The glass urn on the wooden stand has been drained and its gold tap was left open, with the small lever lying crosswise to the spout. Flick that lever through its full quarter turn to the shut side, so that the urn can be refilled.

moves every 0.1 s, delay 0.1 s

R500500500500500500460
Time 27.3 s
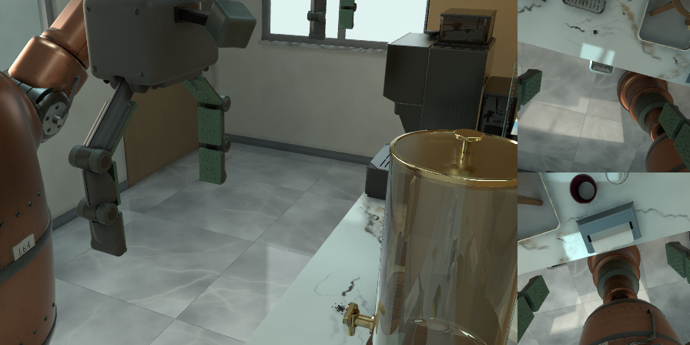C522 R480553357500600500454500411138e408502310 L533535493500600500454500411138e453496521

R506507508499500498460
R517519520498500496460
R526530531497500493460 L499499500
R532535536496500492460
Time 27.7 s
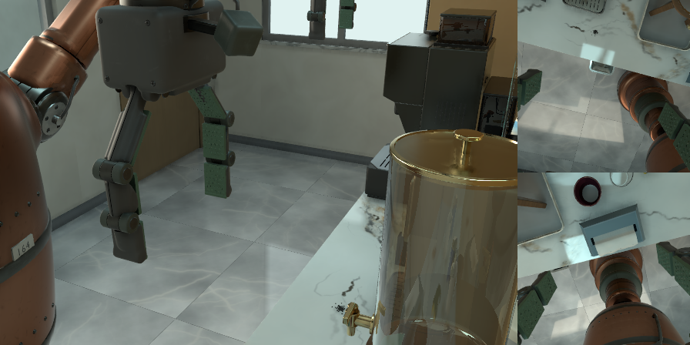C522 R486560364505600498454500411110e412503313 L533534493500600500454500411138e453496521

R533536538496499491460
R532536538496499491460e526506530
R532535537496499491460
R532535537496500491460
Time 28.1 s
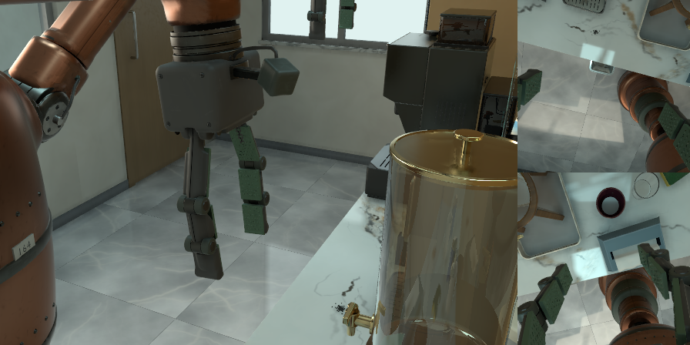C522 R496571375513599493454500411078e422506323 L533534493500600500454500411138e453496521

R532535538496500491460 L500500500
R533536538497500491460
R533536537497499491460
R533536537496499491460
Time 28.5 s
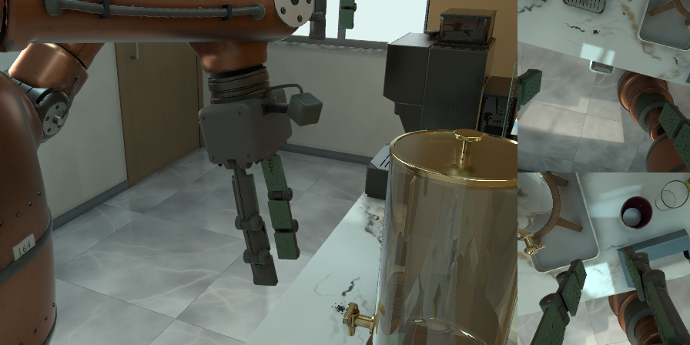C522 R507583388522597488454500411042e431511335 L534535493500600500454500411138e453496521

R532535537496499491460
R532535538496500491467
R532536537496500491500
R532536537496499490500
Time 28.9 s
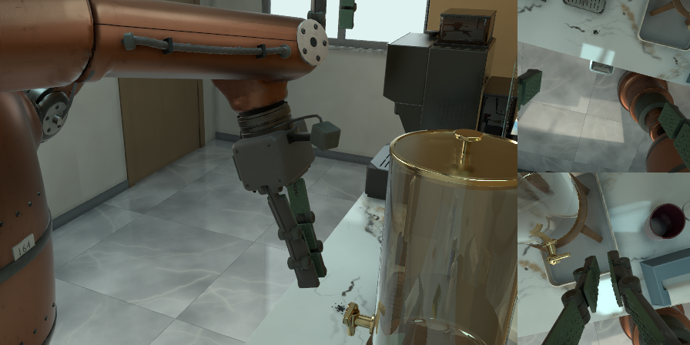C522 R519596401531594483455499411006e439518351 L533535493500600500454500411138e453496521

R526528529497499492500
R515516517
hold
hold
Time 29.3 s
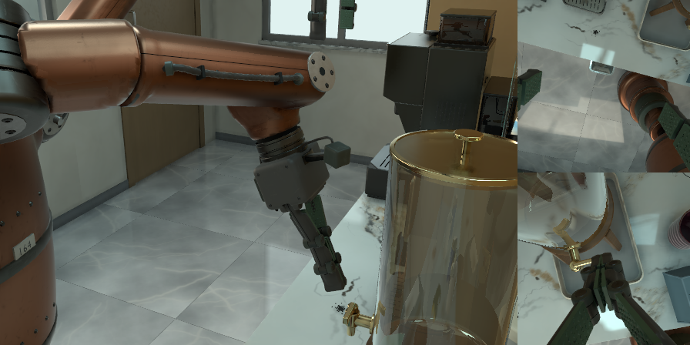C522 R526603409537591481455499411000e442524360 L534535493500600500454500411138e453496521

hold
hold
hold
R512518499500499500500
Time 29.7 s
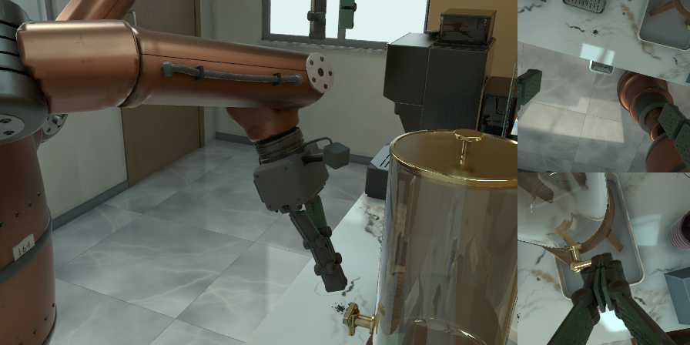C522 R526603408538591481455500410000e442523360 L534535493500600500454500411138e453496521

R522535497500498500500
R525543495
R520535496
R512524497
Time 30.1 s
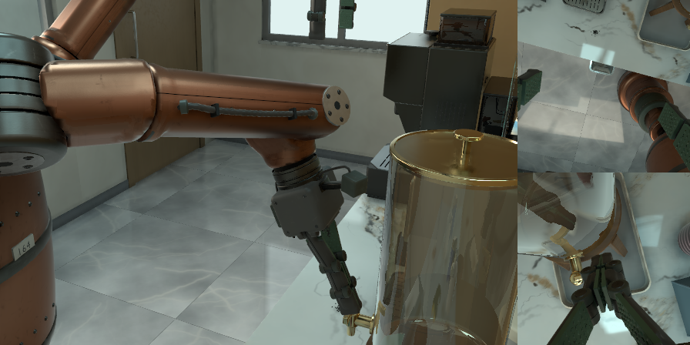C522 R533615407537591481457499410000e445534363 L534535493500600500454500411138e453496521

R505515498
R498508500
R493503502
R489500506e498491500
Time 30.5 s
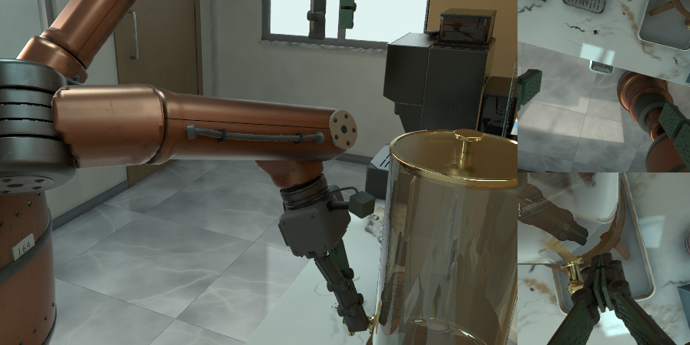C522 R534619407538591482457500410000e446537364 L533534493500600500454500411138e453496521

R487499510e497489502
R486499514
R488499517
R491500518
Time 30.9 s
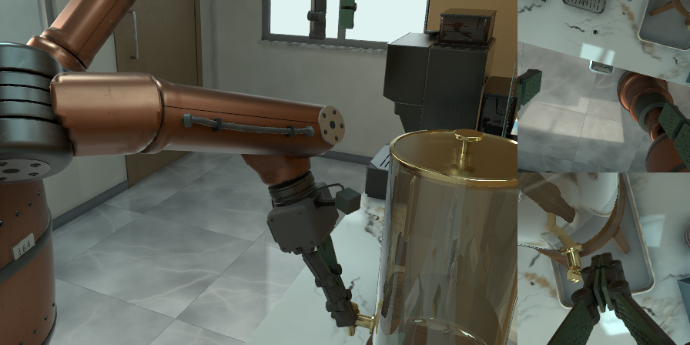C522 R529619411538591482457500410000e445533365 L533534493500600500454500411138e453495521

R495500518
R498500517
R501500515
R501500511
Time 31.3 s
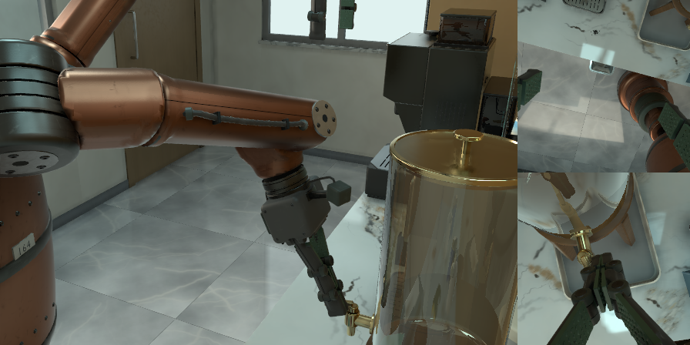C522 R528619417538591481457500410000e445534370 L533535493500600500454500411138e453496521

R501499505
R499497499501500499500
R496494494
R493487489
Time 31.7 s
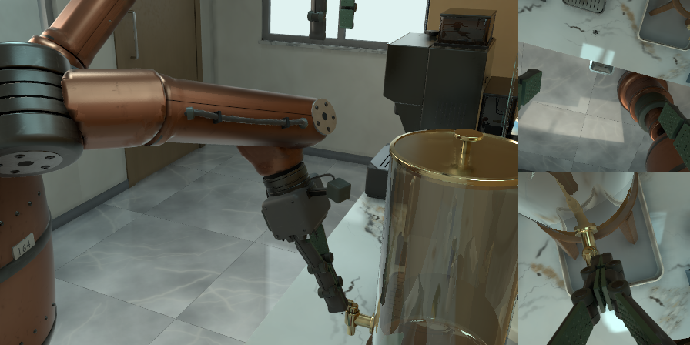C522 R528618417539590482457500410000e445534370 L534535493500600500454500411138e453496521

R489480486
R487473486
R487471490
R491478494
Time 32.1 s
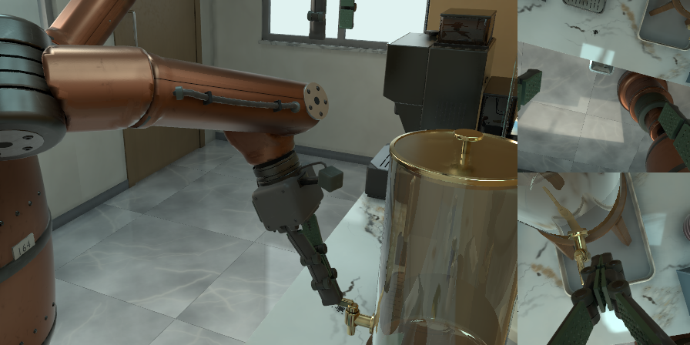C522 R524609413539590482457501410000e443526363 L533534493500600500454500411138e453496521

hold
hold
hold
hold
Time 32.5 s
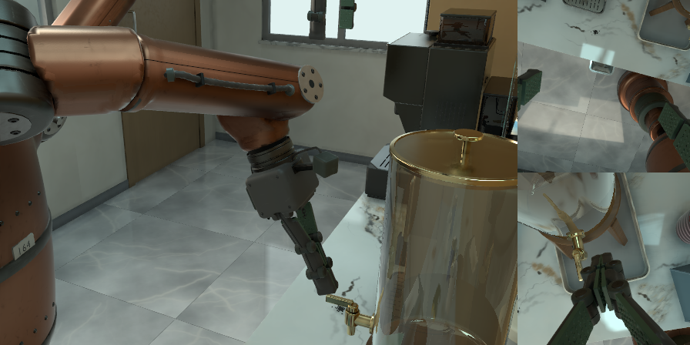C522 R524608413539590482457500410000e442524362 L534535493500600500454500411138e453496521

R482487501500500500540
R464474502500500500540
R451462502500500500540
R447461501500500500540
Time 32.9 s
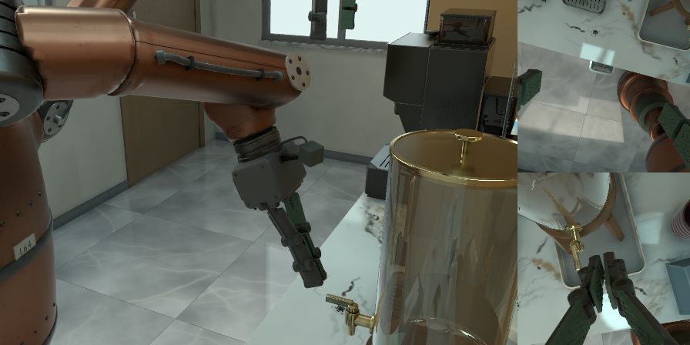C522 R512599414539590482457501410017e439516359 L533535493500600500454500411138e453496521

R447461501500500501540
R451464501500500501540e477463488
R465474501500500501540
R481486501499500501540
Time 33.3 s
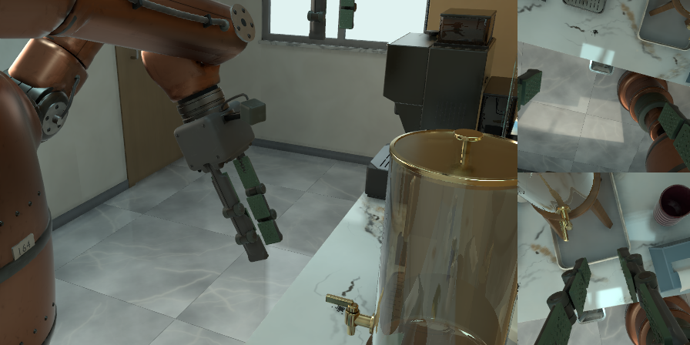C522 R497588415540590483457501409052e431503354 L533535493500600500454500411138e453496521

R493496500500501501540
R499499499500501501540
R501500499500500501540
R500500499500500501540
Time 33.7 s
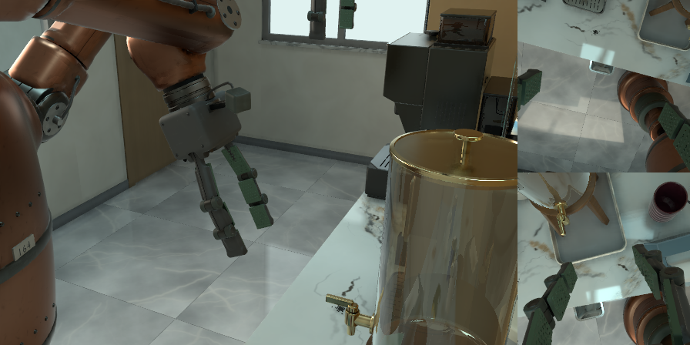C522 R497588415539591482457501410084e431502354 L534535493500600500454500411138e453496521

R499500500500500500540
R499500500500500500540
R500500500500500500537
hold
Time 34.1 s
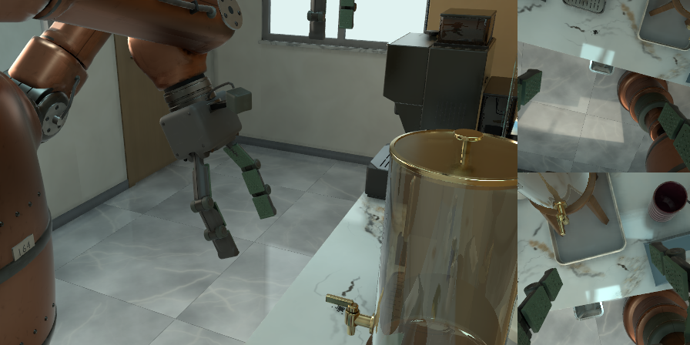C522 R497588415538591482457500410124e431503354 L533535493500600500454500411138e453496521

hold
hold
hold
hold
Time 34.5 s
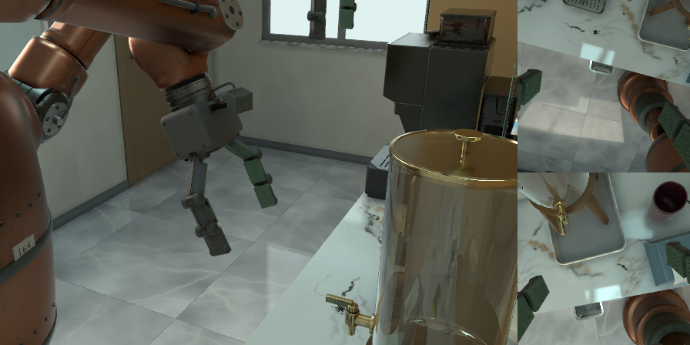C522 R497588415538591482457500410138e431503354 L533535493500600500454500411138e453496521

hold
hold
hold
hold
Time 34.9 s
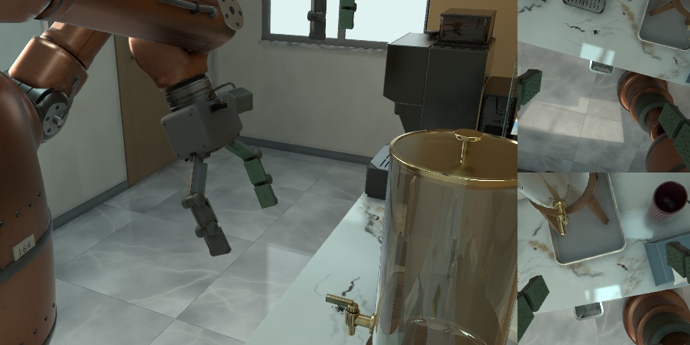C522 R497588415538591482457500410138e431503354 L533535493500600500454500411138e453496521

hold
hold
hold
hold
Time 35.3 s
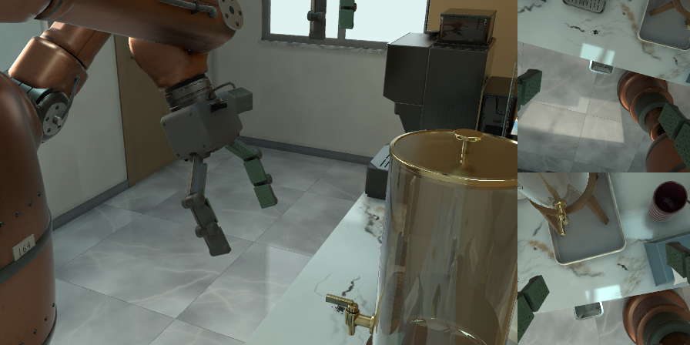C522 R497588415538591482457500410138e431503354 L533535493500600500454500411138e453496521

done
